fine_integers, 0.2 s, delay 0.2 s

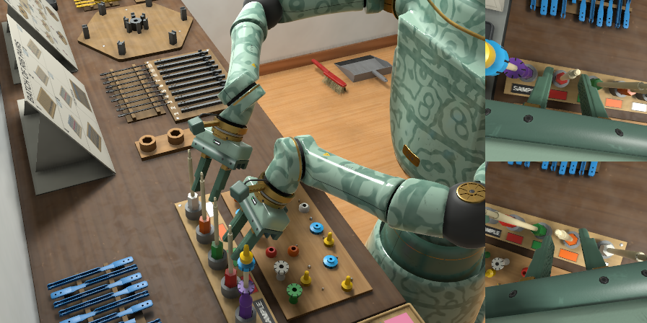R 622 -46 910, 48 25 -84, 47 -88 0, 36. L 622 108 908, 54 -2 -84, -3 -100 0, 36. Base. Camera 864 734 1706, -29 -69 -66, -92 38 0
62197,-4559,90961,-28068,-6988,-8238,3584,62161,10760,90833,30041,-396,8849,3585,0,0,0

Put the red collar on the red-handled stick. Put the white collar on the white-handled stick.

54398,-5810,87988,-26779,-9882,-7627,3584,55754,8623,86264,30145,-161,8437,3584,-2,19,1
